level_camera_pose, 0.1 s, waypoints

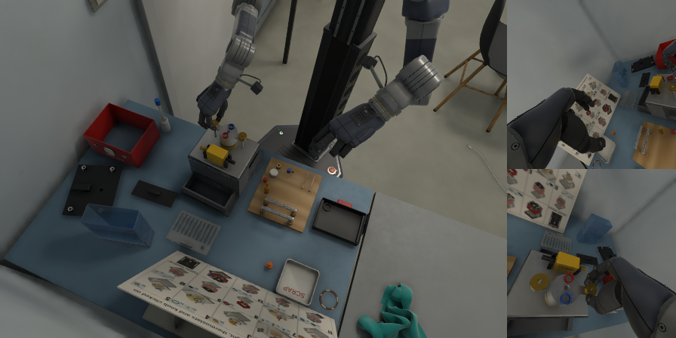R -88 845 623, 0 100 -1, -75 -1 -66, 14, tips 9 33 123, 25 59 125, 6 66 126, -10 43 56, -22 42 51. L 198 655 415, -23 97 -12, 85 26 45, 64, tips 15 -7 125, 24 -86 126, 7 -86 126, -10 -41 66, -21 -39 59. Base. Camera 1068, 3 88 48, 100 -4 0
R478711406500600499425499434014t500500500i500500500m500500500r500500500l500500500 L549664354477597488585526545064t500500500i500500500m500500500r500500500l500500500 B500500500

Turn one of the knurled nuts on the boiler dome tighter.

R477711406500600500425500434000t511525489i497490496m500483493 L549664354477597488585526545065m500499500r500500499
